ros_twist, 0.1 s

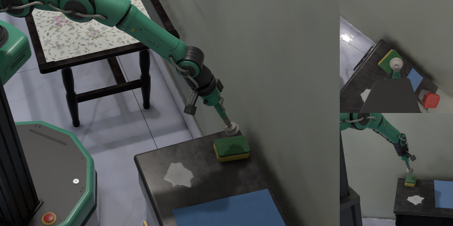R 231 -687 621, 11 -46 -88, -3 -89 46, 40. Camera -795 -980 1870, 60 29 -75, 43 -90 0

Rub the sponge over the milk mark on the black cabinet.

twist: {linear: {x: 0.014, y: -0.047, z: -0.092}, angular: {x: 0.00, y: 0.00, z: 0.00}}
gripper: {position: 0.040}
